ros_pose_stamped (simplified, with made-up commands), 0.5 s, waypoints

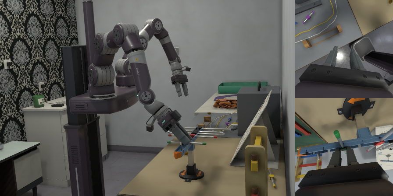R 486 -430 166, 67 -8 -74, 9 100 -2, 21. L 340 422 211, 25 -34 -91, -67 -73 9, 40. Base. Camera 685 -1685 535, -26 95 -16, 97 25 -6
right_pose: {position: {x: 0.4860, y: -0.4296, z: 0.1657}, orientation: {x: 0.038, y: 0.932, z: -0.026, w: 0.360}}
right_gripper: {position: 0.0209}
left_pose: {position: {x: 0.3404, y: 0.4219, z: 0.2109}, orientation: {x: 0.913, y: -0.346, z: 0.182, w: 0.117}}
left_gripper: {position: 0.0399}
base: {forward: 0.0000, left: 0.0000, turn_left: 0.000}

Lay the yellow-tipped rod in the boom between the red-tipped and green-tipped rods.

right_pose: {position: {x: 0.4860, y: -0.4296, z: 0.1907}, orientation: {x: 0.039, y: 0.932, z: -0.023, w: 0.359}}
left_pose: {position: {x: 0.3404, y: 0.4223, z: 0.2107}, orientation: {x: 0.913, y: -0.346, z: 0.183, w: 0.116}}
base: {forward: -0.0001, left: -0.0006, turn_left: 0.000}
